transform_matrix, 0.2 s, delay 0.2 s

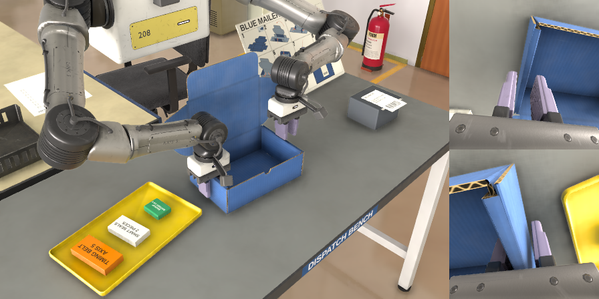R 384 -89 853, 0 0 -100, -3 -100 0, 23. L 401 157 931, 0 0 -100, -3 -100 0, 22. Base. Camera 1162 -639 1648, -65 50 -58, 62 78 -2
right matrix: 0.999 -0.033 0.000 0.384 -0.033 -0.999 -0.003 -0.089 0.001 0.003 -1.000 0.853; gripper: 0.023
left matrix: 0.999 -0.033 0.000 0.401 -0.033 -0.999 0.003 0.157 0.000 -0.003 -1.000 0.931; gripper: 0.022
base: 0.000 0.000 0.000

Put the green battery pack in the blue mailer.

right matrix: 0.999 -0.033 0.000 0.384 -0.033 -0.999 -0.004 -0.090 0.000 0.004 -1.000 0.858
left matrix: 0.999 -0.033 0.000 0.401 -0.033 -0.999 0.002 0.157 0.000 -0.002 -1.000 0.935
